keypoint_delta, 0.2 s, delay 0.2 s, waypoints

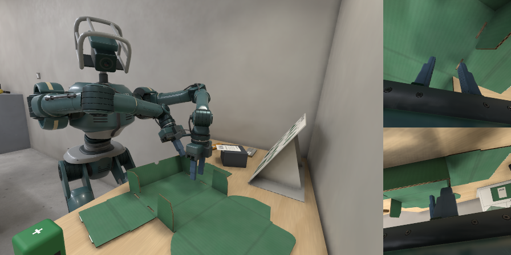R -23 273 697, 50 76 -41, 65 -1 76, 0. L 38 309 595, -2 100 -2, 53 3 85, 44. Base. Camera 360, 1 22 97, 100 -6 0

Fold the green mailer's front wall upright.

R505510497492504499498504506 L545444501457502496516495477 B500500500
